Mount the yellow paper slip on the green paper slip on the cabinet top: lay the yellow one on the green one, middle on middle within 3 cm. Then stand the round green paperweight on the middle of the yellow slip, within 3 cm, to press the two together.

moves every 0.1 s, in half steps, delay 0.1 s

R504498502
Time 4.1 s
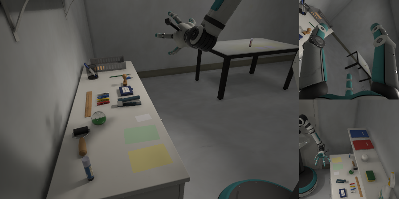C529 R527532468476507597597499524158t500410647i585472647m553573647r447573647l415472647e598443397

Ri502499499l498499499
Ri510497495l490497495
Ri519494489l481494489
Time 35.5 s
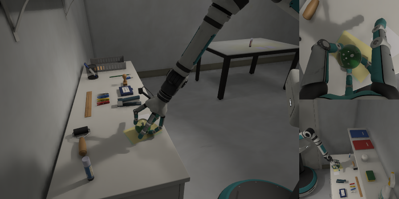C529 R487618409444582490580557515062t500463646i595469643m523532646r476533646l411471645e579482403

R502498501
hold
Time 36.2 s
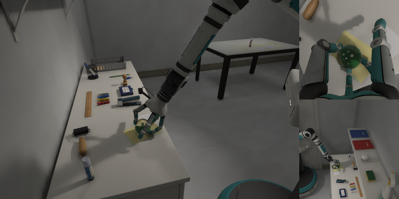C529 R487618409444582490581557515063t500463646i595469643m523533646r476534647l411471645e579482403

R516470503t500499500m500501500r500500499
R522458504t500499500
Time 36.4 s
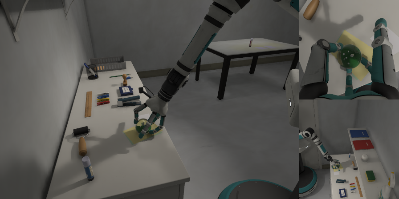C529 R488617409444582490580557515066t500462646i595469643m524534646r474535647l411471645e580481403

R531444505t500496500i503499498m501502500r499502500l496499498
R537430506t500494500i509497493m503503500r498503500l487496493
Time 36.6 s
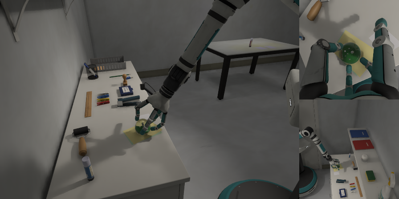C529 R490612410443582490580558515065t500461646i595469643m523534646r475534646l411471645e583477403

R539420507i512496491l483494489
R540420505t500496501i512496491l484495489
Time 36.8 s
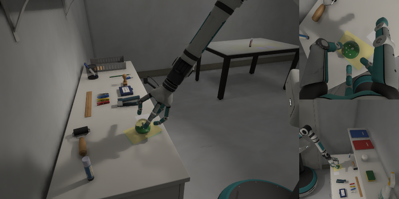C529 R494605410443582490580558515070t500458646i598468641m524535646r474535646l407470643e588471402

R539428507i510497492
R534438507m501500500l492498494
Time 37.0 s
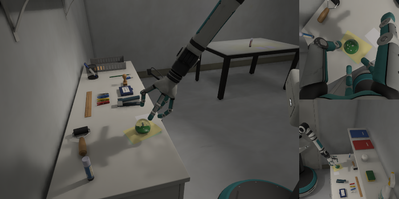C529 R498596411443582490580558515074t500456646i606466635m526537646r473537646l396466636e596465401

R524454505i504499497
R514470502i502499498l497499497
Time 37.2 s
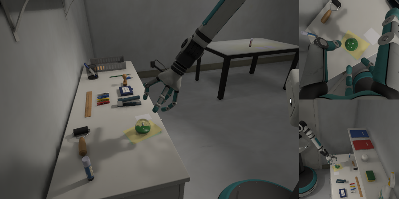C529 R501589412443582490580558515075t500454647i611464631m526537646r473537646l390465632e602461400

R508486502
Rl497499497
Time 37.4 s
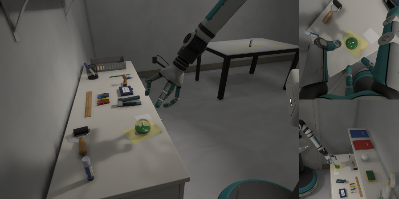C529 R503585412443582490580558515075t500454647i612464630m527537646r473537646l389464631e605459400

hold
hold
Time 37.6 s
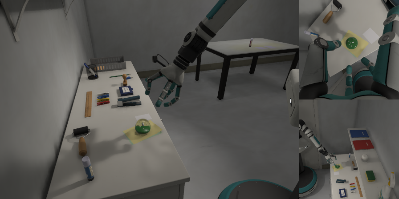C529 R503585412444582490580557515075t500454647i612464630m527537646r473537646l389464631e605459400

hold
Rl498499498
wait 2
Rl500500499
hold
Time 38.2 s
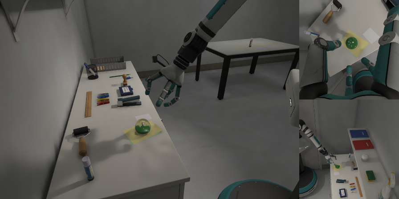C529 R503585412444582490580557515075t500454647i612464630m527537646r473537646l387463629e605459400

hold
Rl497499497
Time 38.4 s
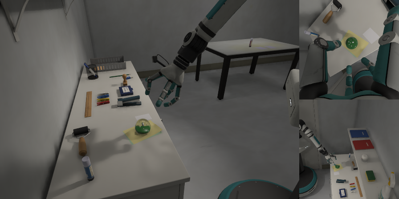C529 R503585412444582490580557515075t500454647i612464630m527537646r473537646l389464631e605459400

Rl496499496
Rl496499496
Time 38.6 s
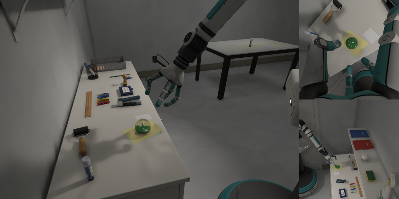C529 R503585412444582490580557515075t500454647i612464630m527537646r473537646l391464632e605459400

Rl496499496
hold
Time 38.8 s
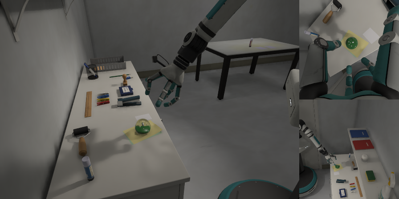C529 R503585412444582490580557515075t500454647i612464630m527537646r473537646l390464632e605459400

done
